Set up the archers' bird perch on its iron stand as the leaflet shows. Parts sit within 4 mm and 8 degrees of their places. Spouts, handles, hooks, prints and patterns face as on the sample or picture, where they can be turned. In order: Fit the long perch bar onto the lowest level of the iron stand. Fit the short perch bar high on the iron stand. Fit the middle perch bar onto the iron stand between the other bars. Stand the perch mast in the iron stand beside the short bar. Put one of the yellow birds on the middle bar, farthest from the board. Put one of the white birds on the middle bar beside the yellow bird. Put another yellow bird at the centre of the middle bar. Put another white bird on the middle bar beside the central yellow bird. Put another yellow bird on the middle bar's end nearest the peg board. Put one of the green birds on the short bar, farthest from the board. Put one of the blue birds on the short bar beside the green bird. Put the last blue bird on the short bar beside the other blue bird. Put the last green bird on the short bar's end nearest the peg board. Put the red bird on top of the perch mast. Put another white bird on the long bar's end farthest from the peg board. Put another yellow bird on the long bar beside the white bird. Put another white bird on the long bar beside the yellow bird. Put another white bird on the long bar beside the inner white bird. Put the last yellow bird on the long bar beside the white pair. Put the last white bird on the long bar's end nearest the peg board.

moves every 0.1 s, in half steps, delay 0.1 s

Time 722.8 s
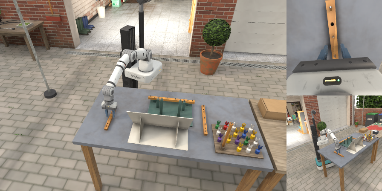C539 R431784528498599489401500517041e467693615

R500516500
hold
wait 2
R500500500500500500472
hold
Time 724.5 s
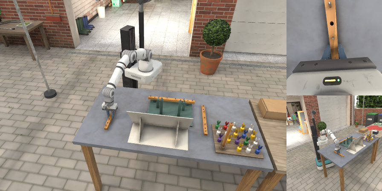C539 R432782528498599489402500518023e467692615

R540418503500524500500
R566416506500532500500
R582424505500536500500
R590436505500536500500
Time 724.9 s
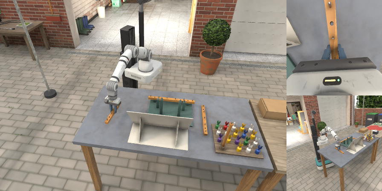C539 R445764529495599490408499540023e475680619

R596444507500536500500
R600448507500536500500
R602450509500538498500
R602452507500538498500
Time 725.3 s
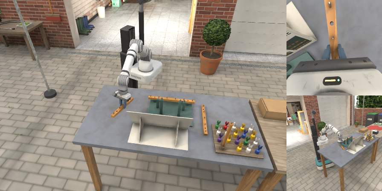C539 R462755530492599491419499559023e486671622

R602454507500538498500
R602454507500536500500
R602454507500536500500
R602452509500536500500
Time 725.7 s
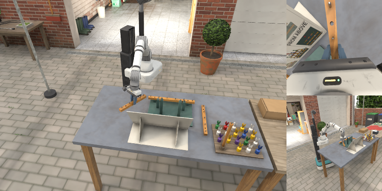C539 R483746531490599493437499578023e496666625

R602452507500536498500
R600452507500536498500
R600456507500538500500
R602454509500538500500
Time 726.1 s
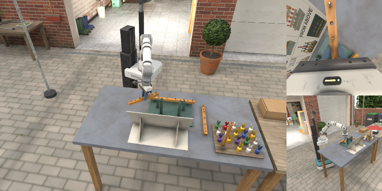C539 R506736532488599496462499593023e506664627

R604454509500536500500
R602454507500536498500
R602456507500536498500
R604462509500538498500
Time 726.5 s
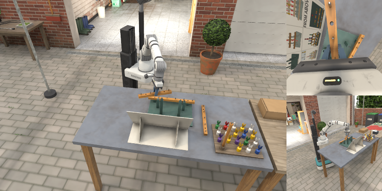C539 R526727533488599499486500599023e515666626

R606468509500538500500
R604490509502536500500
R596520507502536500500
R572546504500528500500
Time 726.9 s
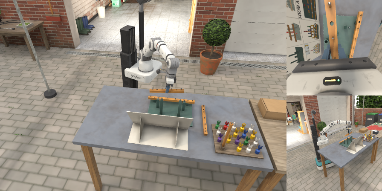C539 R544726534488599502509499600023e525672623

R538558503498516500500
R510552502500506498500
R500534500500502498500
R500516498
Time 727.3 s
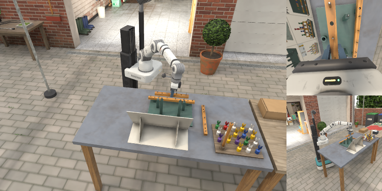C539 R549736534489599503517499599023e528674622

hold
hold
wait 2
R500510500
R498520500
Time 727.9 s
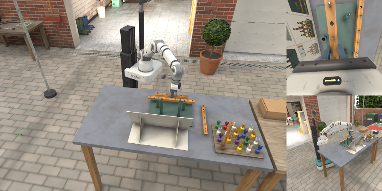C539 R549736534489599503517499599023e528674622

R500526500
R500524500
R500520500
R500518500
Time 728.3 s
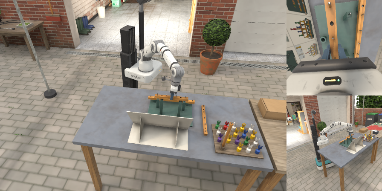C539 R549742534489599503517499599023e528675622

R498514502
R500510502
R500504500
hold
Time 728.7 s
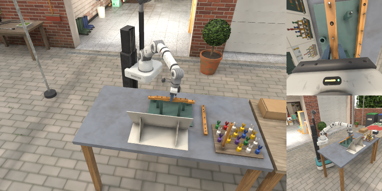C539 R549744535488599503517499599023e528675622

hold
R500502500500500500519
hold
hold
hold
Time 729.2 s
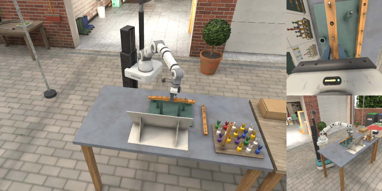C539 R549744535488599503517499599036e528675621

hold
hold
R500496500
R500494500
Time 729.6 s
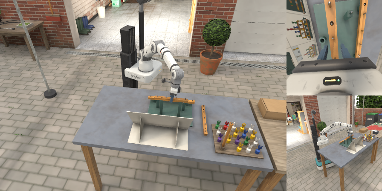C539 R549744535488599503517499599042e528675621

R500482502
R500464502500496500500
R504446508500486500500
R511442520500474498500
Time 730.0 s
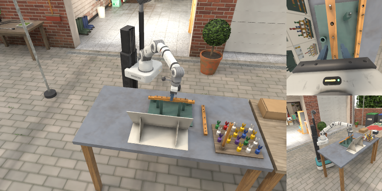C539 R550737535488599502511499599042e528674623

R517446531500464498500
R521454539500460498500
R525466545500458498500
R528476549500460498500
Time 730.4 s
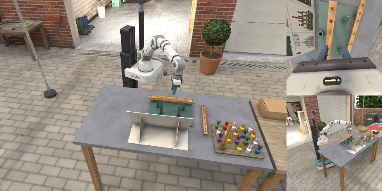C539 R555728543490599499483499599042e528665630

R530480551500460498500
R530484551500460498500
R532488553502458498500
R530492555502460500500
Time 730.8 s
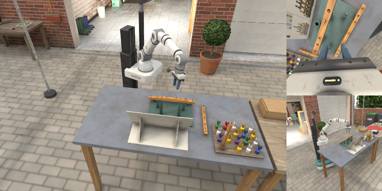C539 R561725554492600496456500590042e529656640

R532494555502460500500
R532496555502460498500
R532496555502460498500
R530498555502460498500
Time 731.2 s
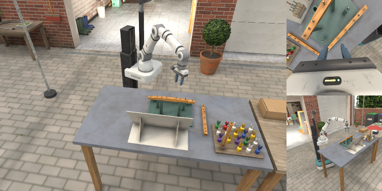C539 R566725563494600495436499577042e529650649

R532498555502460498500
R532498555502460498500
R530498555502460500500
R530500555502460500500
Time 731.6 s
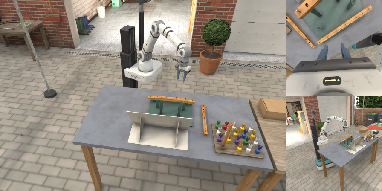C539 R573724574496600495417499556042e529646656

R532500555502458498500
R532500557502458498500
R532498557502460500500
R530498555502460500500
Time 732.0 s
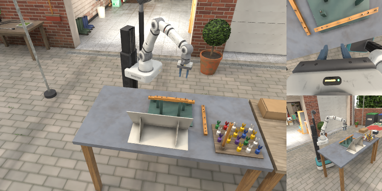C539 R579724585498600495405499530042e529643663

R530498553502460500500
R530500555502460500500
R532500555502460500500
R532498555502460500500
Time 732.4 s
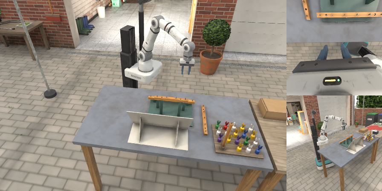C539 R586724598499600496400499499042e529640669

R530498557504460500500
R530498557504460500500
R532500557502460500500
R532500555502460500500
